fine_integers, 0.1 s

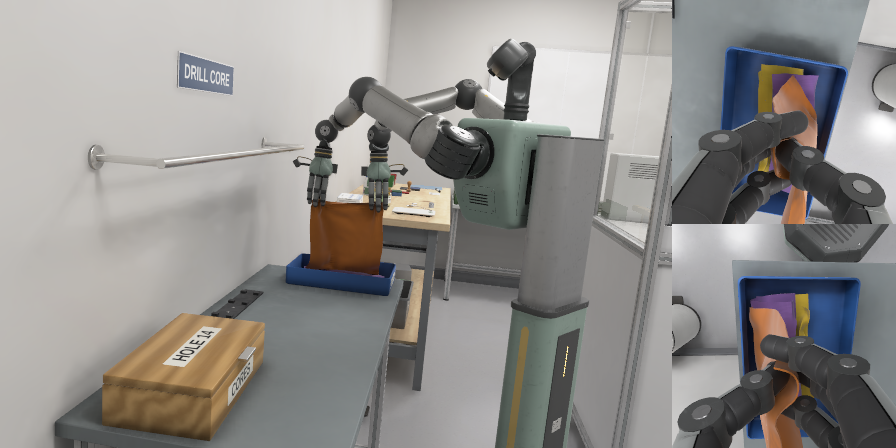R 521 4 265, -10 -1 -99, -67 74 6, 0, tips 0 -5 144, 23 -6 144, 0 10 150, -23 -5 144. L 674 145 264, 0 10 -100, 67 -74 -7, 0, tips 0 3 144, 23 7 143, 0 -12 150, -23 2 144. Base. Camera -808 1428 534, 72 -67 -17, -67 -74 7
52075,425,26493,10949,-28397,-476,0,0,-524,14409,2303,-610,14358,0,1019,14968,-2303,-481,14377,67411,14509,26435,-28471,-10928,-561,0,0,276,14398,2303,652,14347,0,-1244,14969,-2303,216,14400,0,0,0

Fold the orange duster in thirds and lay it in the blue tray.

51225,1505,25318,10959,-28370,-519,0,0,616,13822,2303,-636,14342,0,-484,14361,-2303,-534,14349,66606,15559,25349,-28482,-10941,-538,0,0,-841,13785,2303,632,14299,0,354,14279,-2303,307,14303,-6,-4,-2
